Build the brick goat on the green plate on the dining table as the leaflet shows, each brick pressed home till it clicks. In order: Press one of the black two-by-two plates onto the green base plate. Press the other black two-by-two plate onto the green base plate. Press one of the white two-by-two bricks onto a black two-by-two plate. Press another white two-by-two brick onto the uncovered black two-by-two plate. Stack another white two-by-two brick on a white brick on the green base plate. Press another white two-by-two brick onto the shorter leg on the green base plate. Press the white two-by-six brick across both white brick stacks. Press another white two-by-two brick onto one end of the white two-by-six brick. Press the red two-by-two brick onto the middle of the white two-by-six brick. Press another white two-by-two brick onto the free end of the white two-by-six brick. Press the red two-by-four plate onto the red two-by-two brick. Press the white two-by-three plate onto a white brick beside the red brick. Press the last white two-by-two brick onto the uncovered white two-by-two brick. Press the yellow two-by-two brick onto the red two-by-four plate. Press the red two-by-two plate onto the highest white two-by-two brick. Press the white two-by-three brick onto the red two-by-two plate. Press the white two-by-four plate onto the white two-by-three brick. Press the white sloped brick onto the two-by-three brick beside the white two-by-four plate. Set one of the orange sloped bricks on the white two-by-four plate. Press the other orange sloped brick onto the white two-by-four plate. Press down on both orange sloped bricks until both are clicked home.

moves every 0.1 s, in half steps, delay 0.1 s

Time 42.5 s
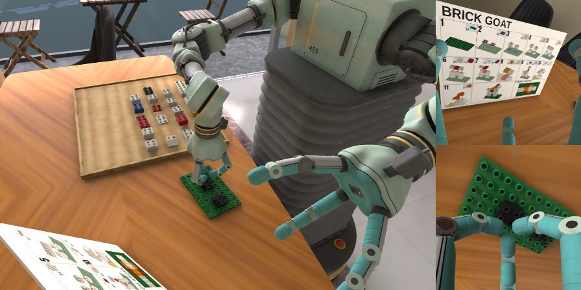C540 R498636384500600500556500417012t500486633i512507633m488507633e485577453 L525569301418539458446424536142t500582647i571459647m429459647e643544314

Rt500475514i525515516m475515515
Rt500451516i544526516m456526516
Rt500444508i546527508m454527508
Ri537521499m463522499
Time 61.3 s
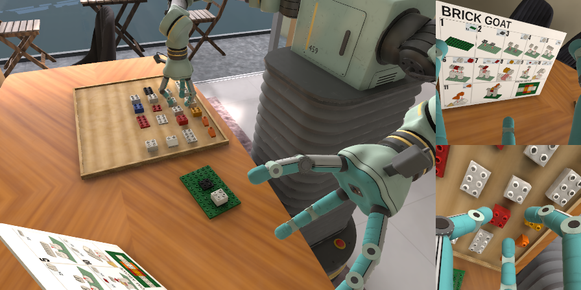C540 R472626463500600500590500543044t500470646i526515646m474515646e479556532 L525569301418539458446424536142t500582647i571459647m429459647e643544314

R492520523
hold
hold
hold
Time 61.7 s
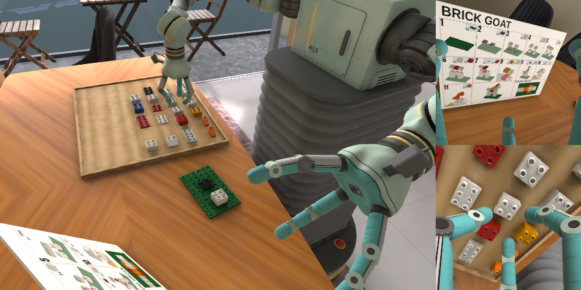C540 R470628468500600500589500546044t500470646i526515646m474515646e481556537 L525569301418539458446424536142t500582647i571459647m429459647e643544314

hold
hold
hold
R503502499
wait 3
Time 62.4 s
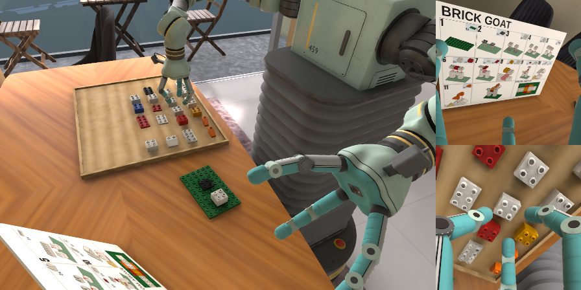C540 R470628468500600500589500546044t500470646i526515646m474515646e481557537 L525569301418539458446424536142t500582647i571459647m429459647e643544314

hold
R499520502
R497538501
R497552501
R499554502
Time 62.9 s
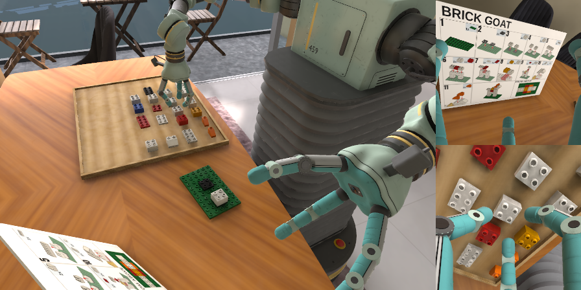C540 R470632468500600500589500546044t500470646i526515646m474515646e481558536 L525569301418539458446424536142t500582647i571459647m429459647e643544314

R501546503
R502536501
R502522501
hold
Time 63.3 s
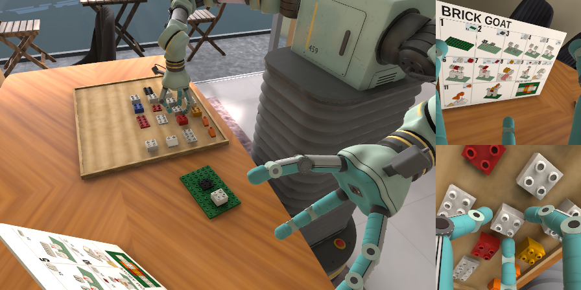C540 R470639468500600500589500546044t500470646i526515646m474515646e481561535 L525569301418539458446424536142t500582647i571459647m429459647e643544314

R501504503500500500500
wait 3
Rt500505500i496498500m504498500
hold
hold
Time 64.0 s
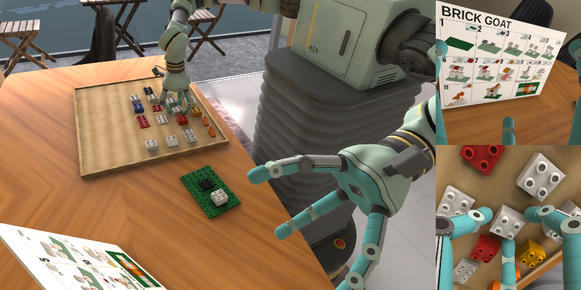C540 R470639468500600500589500546043t500471646i526515646m474515646e481562535 L525569301418539458446424536142t500582647i571459647m429459647e643544314

Rt500505500i496498500m504498500
Rt500505500i499499500m504498500
Rt500501500m501499500
Rt500505498i492495497m508496497
Rt500510495i485492493m514492493
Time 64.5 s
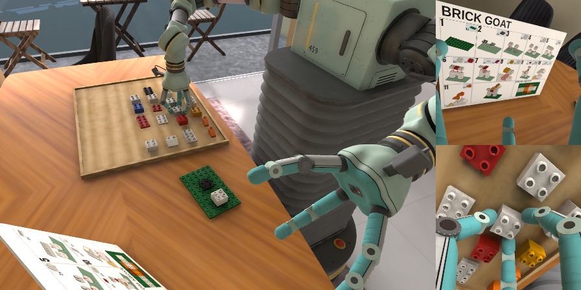C540 R470639468500600500589500546035t500476647i523513647m478513647e481562535 L525569301418539458446424536142t500582647i571459647m429459647e643544314

Rt500514494i482490491m518490491
hold
Rt500512495
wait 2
R500484500
R502466496
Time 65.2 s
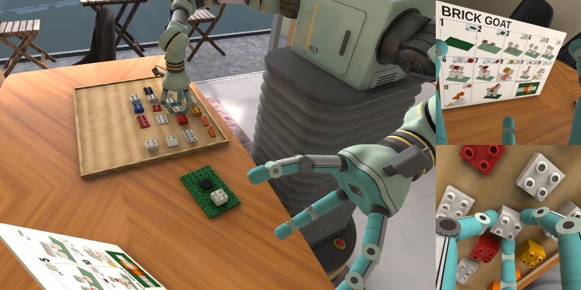C540 R470639468500600500589500546031t500478646i521512646m479512646e481562535 L525569301418539458446424536142t500582647i571459647m429459647e643544314

R508448477500506500500
R517442455500516500500e481466464
R530454419500530500500
R539470393500544500500
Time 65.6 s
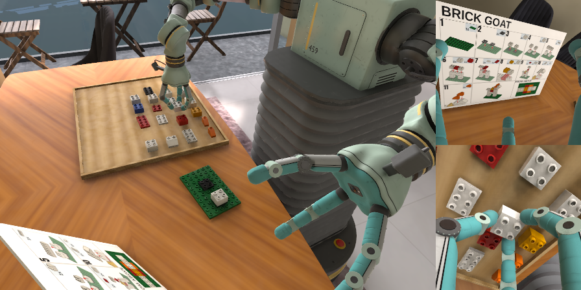C540 R471633465500600500590500544031t500478646i521512646m479512646e479559533 L525569301418539458446424536142t500582647i571459647m429459647e643544314

R545486374500556500500
R547496366500566500500
R549500364500572500500
R549500364500578500500
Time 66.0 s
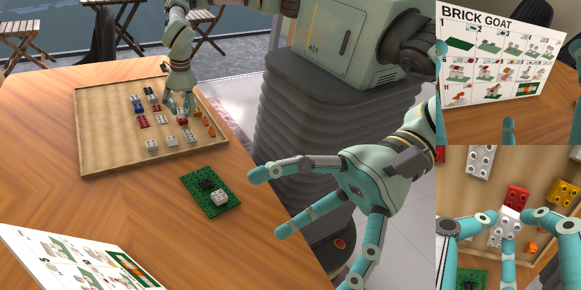C540 R477628447500600500598500518031t500478646i521512646m479512646e474560516 L525569301418539458446424536142t500582647i571459647m429459647e643543313

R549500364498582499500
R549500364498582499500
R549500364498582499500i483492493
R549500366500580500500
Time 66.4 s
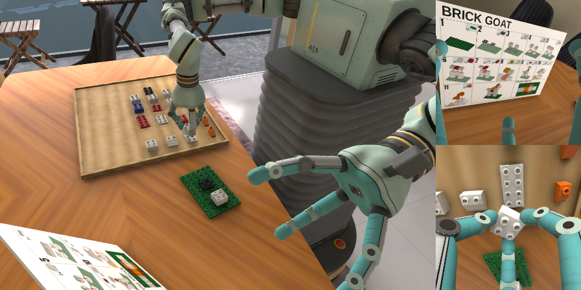C540 R484628425500600500597500474031t500478646i521512646m479512646e472565494 L525569301418539458446424536142t500582647i571459647m429459647e643543314

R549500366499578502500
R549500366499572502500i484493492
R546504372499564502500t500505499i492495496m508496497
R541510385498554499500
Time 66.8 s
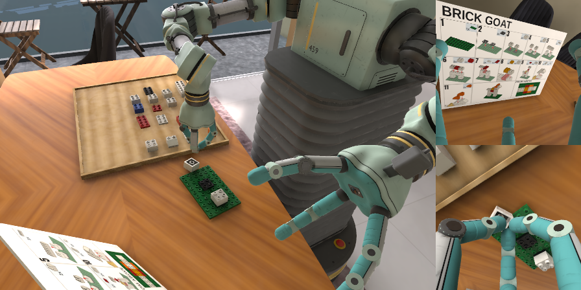C540 R491628406500600501580500440004t500488641i508505640m492504640e476570471 L525569301418539458446424536142t500582647i571459647m429459647e643543314

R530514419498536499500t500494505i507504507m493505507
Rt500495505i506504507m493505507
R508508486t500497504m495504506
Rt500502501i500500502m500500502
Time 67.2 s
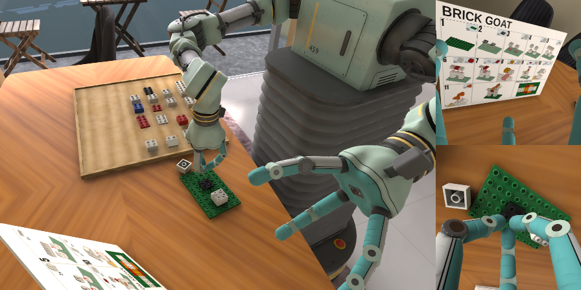C540 R497630387501600501559500419009t500486645i511506644m490506644e482572456 L525569300418539458446424536142t500582647i571459647m429459647e643543314

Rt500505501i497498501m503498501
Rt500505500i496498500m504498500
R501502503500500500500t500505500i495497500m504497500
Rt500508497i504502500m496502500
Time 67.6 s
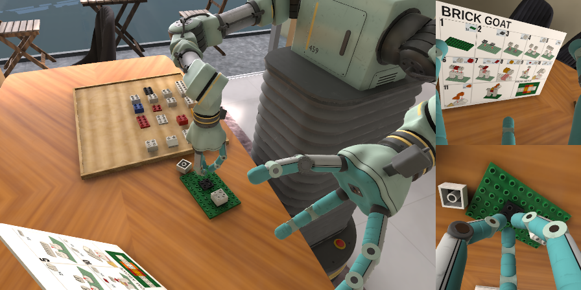C540 R498630387501600500559500419008t500489647i511506647m489506647e482573456 L525569301418539458446424536142t500582647i571459647m429459647e643543314

Rt500515491i504502500m496502500
R501500503t500515491i504502500 L500500504
Rt500514490i504502500m496502500
Rt500513489i504502500m496502500
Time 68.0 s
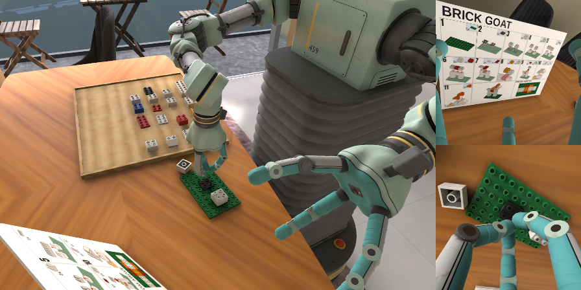C540 R498630387501600500558500419005t500503640i513507647m487507647e482573456 L525569301418539458446424536142t500582647i571459647m429459647e643543313

Rt500512488
Rt500512487i504502499m496502499
Rt500510486i504502499m496502499
Rt500507492i504502499m496502499
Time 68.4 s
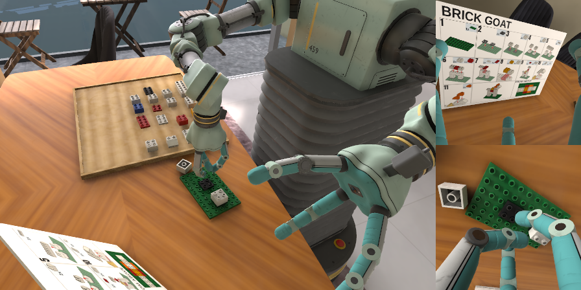C540 R498630387501600500558500419021t500519626i516509647m484509647e482573456 L525569301418539458446424536142t500582647i571459647m429459647e643543313

Rt500503496i504503500m495503500
Rt500501497i505503500m495503500
Rt500500499i506504501m494504501
Rt500500498i506503501m494504501
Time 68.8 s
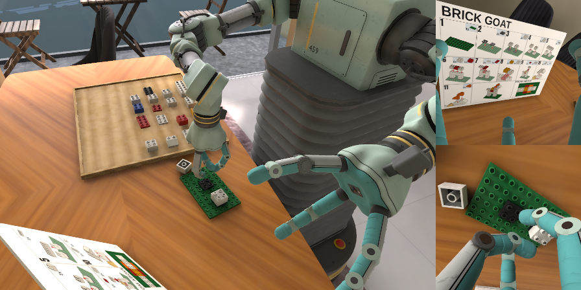C540 R498630387501600500558500419032t500525618i520512646m479512646e482573456 L525569301418539458446424536142t500582647i571459647m429459647e643543313

Rt500501498i506504501m494504501
Rt500501497i505503500
Rt500501497
Rt500501497
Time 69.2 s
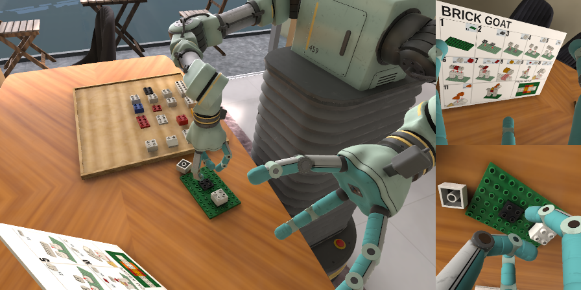C540 R498630387501600500559500419044t500526615i528516647m472516647e482573456 L525569301418539458446424536142t500582647i571459647m429459647e643543313

R500502504t500501497
Rt500501497
Rt500501497
Rt500501496
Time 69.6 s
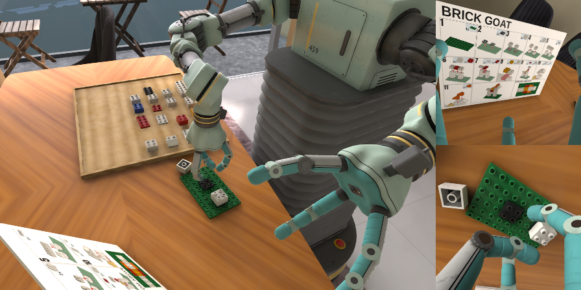C540 R498630387501600500558500419047t500527611i529517647m471517647e482573456 L525569301418539458446424536142t500582647i571459647m429459647e643543313

Rt500501496
Rt500500495
Rt500500495
R495500507503498503500
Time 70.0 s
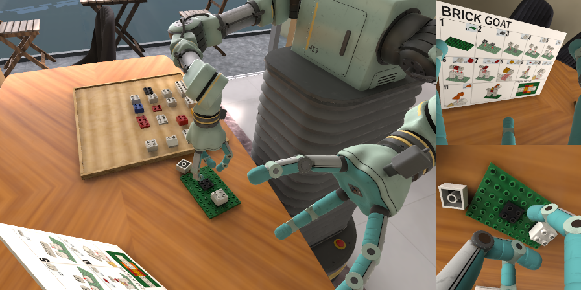C540 R498630387501600500558500419048t500528607i529517647m471517647e482573456 L525569301418539458446424536142t500582647i571459647m429459647e643543313

R486498513511492509500
R475498522523486518500
R469498526532480527500t500500499
R466498529538476534500t500499500
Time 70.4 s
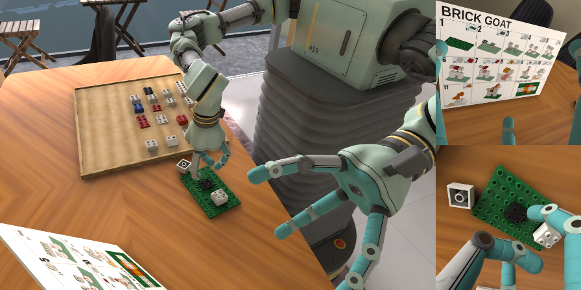C540 R496630389497600505561506421048t500528602i529517647m471517647e482570455 L525569301418539458446424536142t500582647i571459647m429459647e643543313

R468498528539472536500t500500501
R468498528540472539500t500500501
R468498528538472543500
R468498530536472544500
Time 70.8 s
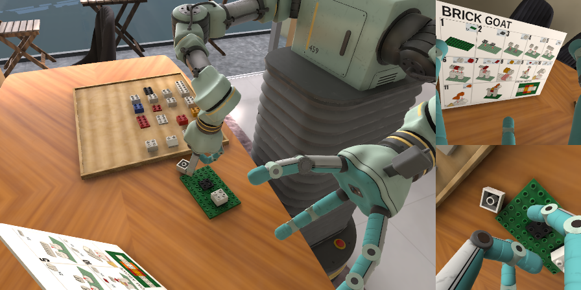C540 R490629393476594524568533435048t500528603i529517647m471517647e485561446 L525569301418539458446424536142t500582647i571459647m429459647e643543313

R467500532533472545500
R467500532530474541500t500500499
R470500530524480534500
R476508525518486525500
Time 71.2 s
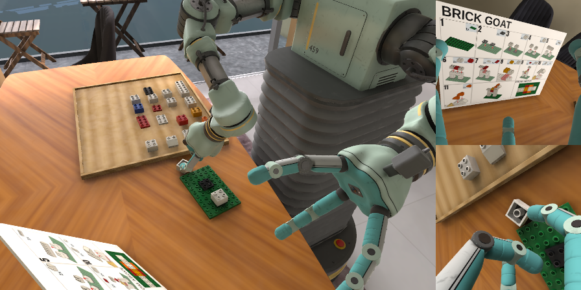C540 R484629398451580535565560454048t500528602i529517647m471517647e491555438 L525569301418539458446424536142t500582647i571459647m429459647e643543313

R485526515t500500501
R494544508t500500501
R498554504
R501552503
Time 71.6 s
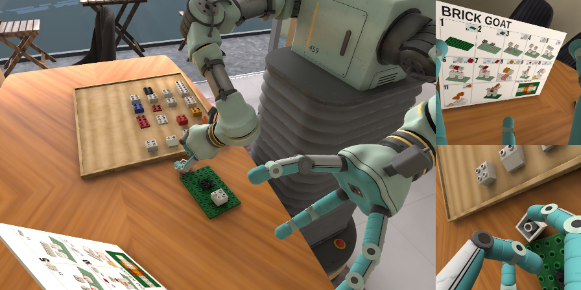C540 R480631401440571537561570463048t500528603i529517647m471517647e493555436 L525569301418539458446424536142t500582647i571459647m429459647e643543313

R501544503t500500499
R501530503
R501518503
hold
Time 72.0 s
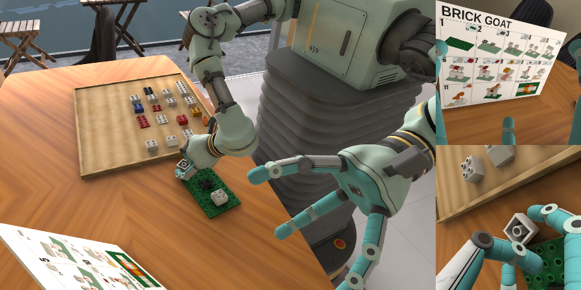C540 R480639401440571537560571463048t500528602i529517647m471517647e494561435 L525569301418539458446424536142t500582647i571459647m429459647e643543313

Rt500500501
hold
Rm499500500
Rt500500499i496498500
Ri497498501m503498501
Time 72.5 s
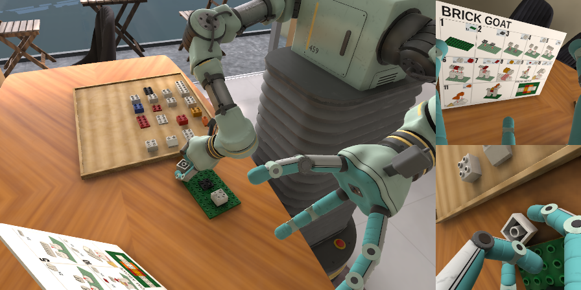C540 R480640401440571537560571463048t500528603i529517647m471517647e494562435 L525569301418539458446424536142t500582647i571459647m429459647e643543313

Rt500500499
Rt500500501i497498501
Rt500500501i497498501m504498501
Ri496498500m504498500
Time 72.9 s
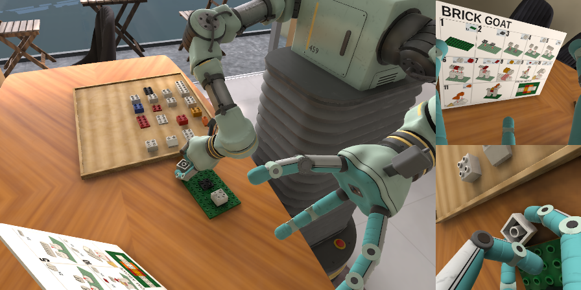C540 R480640401440571537560571463043t500528602i526515647m473515648e494562435 L525569301418539458446424536142t500582647i571459647m429459647e643543313

Ri495498500m505498500
Rt500500499i495497499m506497499
Ri495497499m506497499
Ri494497499m506497498
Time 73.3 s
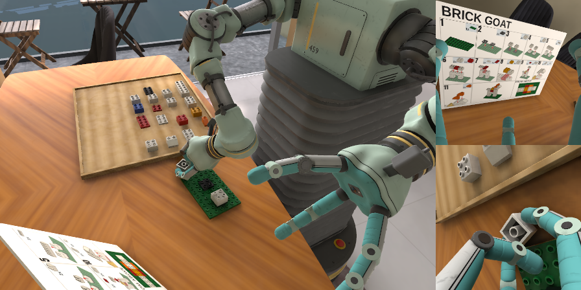C540 R480640401440571537560571463038t500528602i522513648m477513648e494562435 L525569301418539458446424536142t500582647i571459647m429459647e643543313

Rt500500501
Rm505499499
Ri495499499m505500499
hold
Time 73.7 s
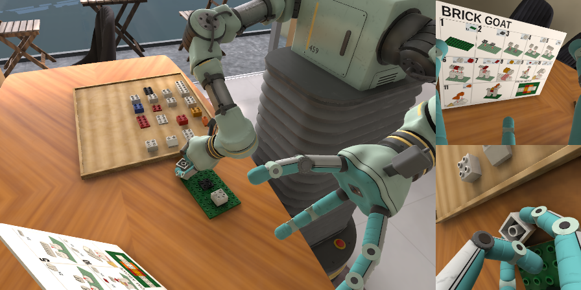C540 R480640401440571537560571463036t500528603i522511648m478511648e494562435 L525569301418539458446424536142t500582647i571459647m429459647e643543313

Rt500500499
R501496503
R501488503
R501474503
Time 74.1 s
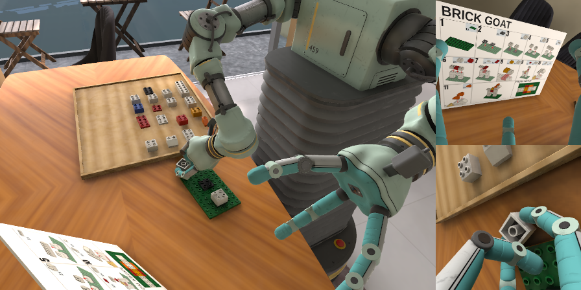C540 R480639401440571537561571463036t500528602i522511648m478511648e494562435 L525569301418539458446424536142t500582647i571459647m429459647e643543313

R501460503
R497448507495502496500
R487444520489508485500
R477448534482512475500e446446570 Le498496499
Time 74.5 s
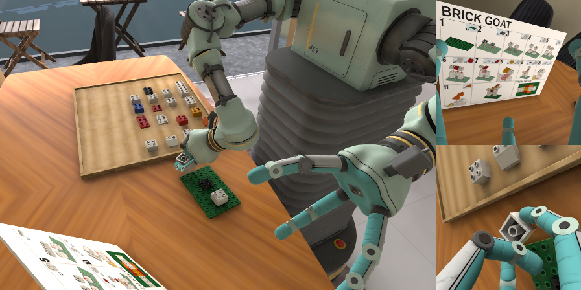C540 R480633401441572537561569462036t500528602i522511648m478511648e493557436 L525569301418539458446424536142t500582647i571459647m429459647e643543313

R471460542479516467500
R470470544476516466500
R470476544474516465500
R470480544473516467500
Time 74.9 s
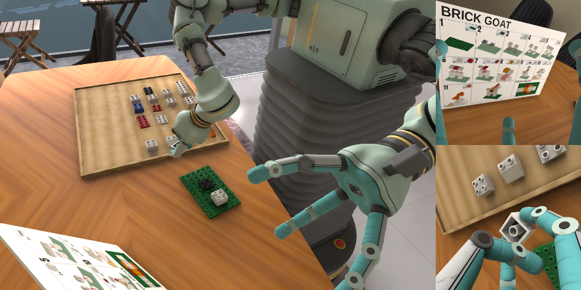C540 R476627407457585532568553450036t500528602i522511648m478511648e484551449 L525569301418539459446424536142t500582647i571459647m429459647e643543313

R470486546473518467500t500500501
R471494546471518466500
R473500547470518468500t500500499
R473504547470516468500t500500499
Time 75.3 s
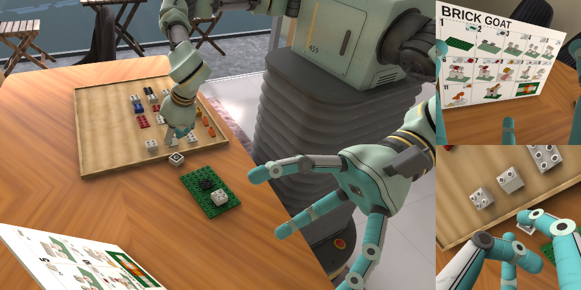C540 R472625414477595521571531436030t500528603i517510647m483511647e475552467 L525569301418539459446424536142t500582647i571459647m429459647e643543313

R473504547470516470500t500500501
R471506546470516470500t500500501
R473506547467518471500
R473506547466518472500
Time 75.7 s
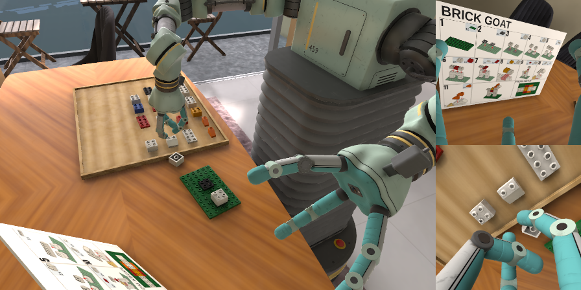C540 R468625420493599508568511428030t500528603i517510647m483511647e472558485 L525569301418539459446424536142t500582647i571459647m429459647e643543314

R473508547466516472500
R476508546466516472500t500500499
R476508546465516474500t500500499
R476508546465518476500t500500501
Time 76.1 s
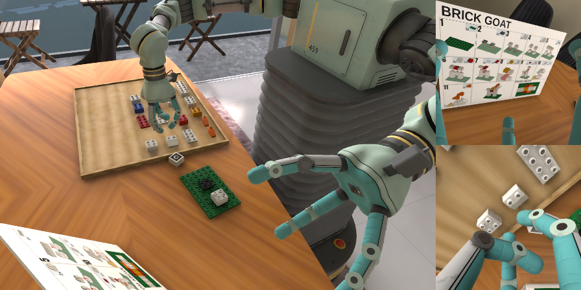C540 R464626427510599487560483422030t500528602i517510647m483511647e472565502 L525569301418539459446424536142t500582647i571459647m429459647e643544313

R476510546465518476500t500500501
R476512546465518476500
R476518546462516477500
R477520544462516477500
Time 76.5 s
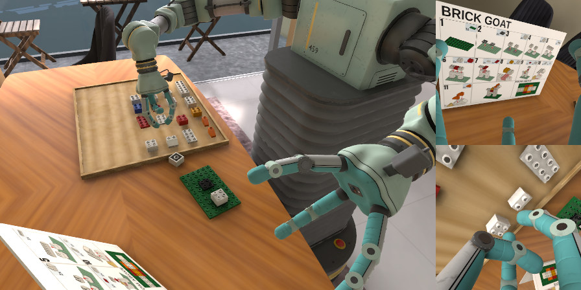C540 R461627433521592467549461422030t500528603i517510647m483511647e475572516 L525569301418539459446424536142t500582647i571459647m429459647e643544314

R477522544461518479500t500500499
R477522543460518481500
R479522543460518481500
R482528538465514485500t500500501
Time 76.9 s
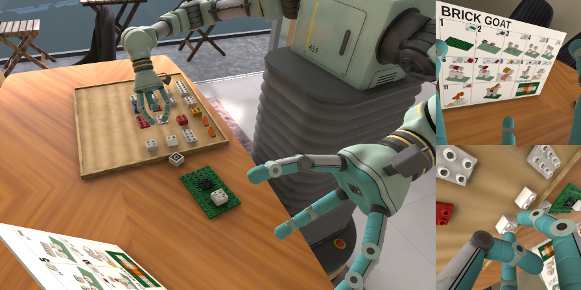C540 R457630439527580446536440429030t500529602i517510647m483511647e481579527 L525569301418539459446424536142t500582647i571459647m429459647e643544313

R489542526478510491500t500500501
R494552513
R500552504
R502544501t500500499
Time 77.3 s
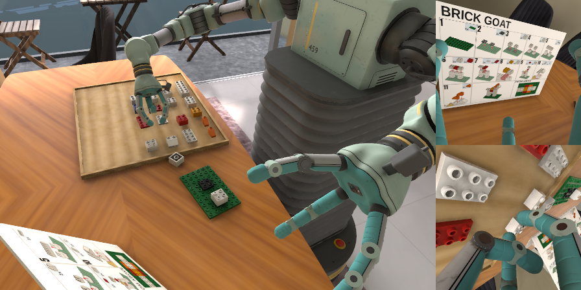C540 R455635443528571436528430435030t500528603i517510647m483511647e485585533 L525569301418539458446424536142t500582647i571459647m429459647e643543313

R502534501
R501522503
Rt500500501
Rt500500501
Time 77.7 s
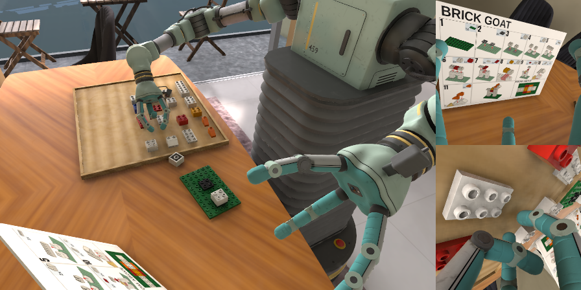C540 R455641443528571435528429435030t500529602i517510647m483511647e486588532 L525569301418539458446424536142t500582647i571459647m429459647e643543313

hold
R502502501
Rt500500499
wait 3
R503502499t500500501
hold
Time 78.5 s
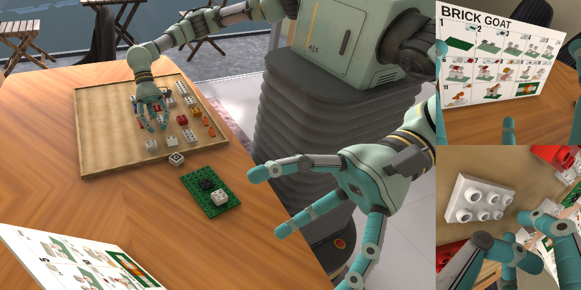C540 R455642443528571435528429435030t500529602i517510647m483511647e486588532 L525569301418539458446424536142t500582647i571459647m429459647e643543313

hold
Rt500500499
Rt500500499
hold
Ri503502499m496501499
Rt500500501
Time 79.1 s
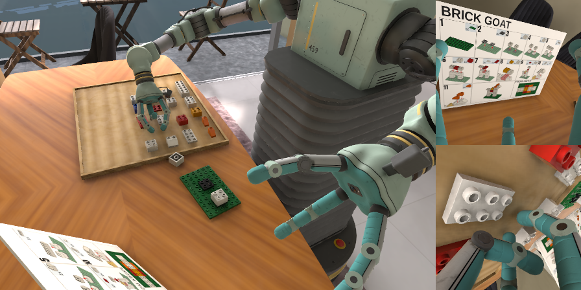C540 R455642443528571435528429435030t500529602i517510647m483511647e486588531 L525569301418539458446424536142t500582647i571459647m429459647e643543313

hold
Ri503502499m496502500
Rt500500499i504502499m496502500
Rt500499500i504502500m496503500
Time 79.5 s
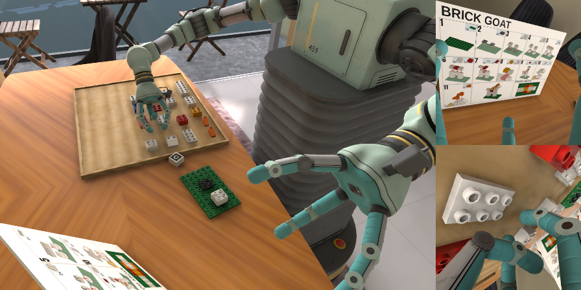C540 R455642443528571435528429435036t500529603i521512646m478513646e486588531 L525569301418539458446424536142t500582647i571459647m429459647e643543313

Ri505503501m495503500
Rt500500501i506503501m495503501
Rm495503500
Ri505503500m495502500
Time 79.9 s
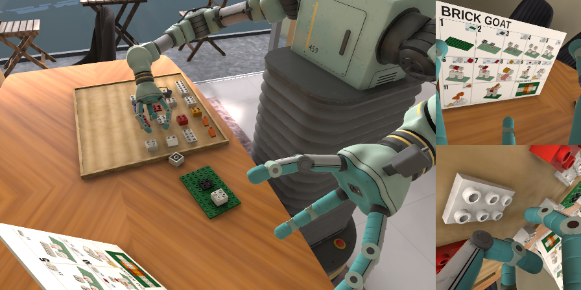C540 R455642443528571435528429435044t500528603i526515646m473516646e486588531 L525569301418539458446424536142t500582647i571459647m429459647e643543313

Rt500500499i504502500m497502500
hold
hold
hold
hold
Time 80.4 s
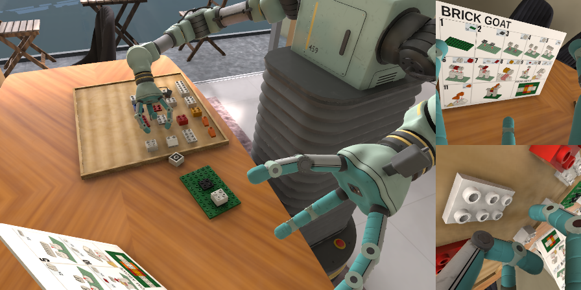C540 R455642443528571435528429435050t500528602i531518647m470518646e486588531 L525569301418539458446424536142t500582647i571459647m429459647e643543313

R498484510
R495466517
R491450520509500504500
R495448517520500509500
R497452507533500514500
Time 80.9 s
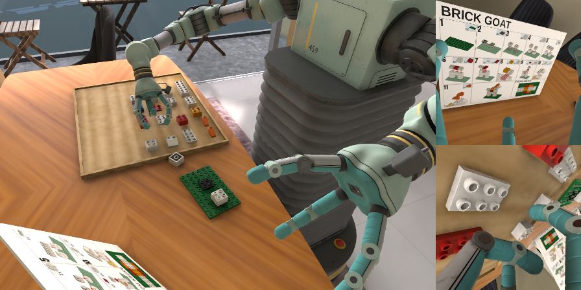C540 R454638445528572436528430434050t500528602i531518647m470518646e486585533 L525569301418539458446424536142t500582647i571459647m429459647e643543313

R502462501540500517500
R503470493544500519500
R508476486546500520500
R510480482548500520500
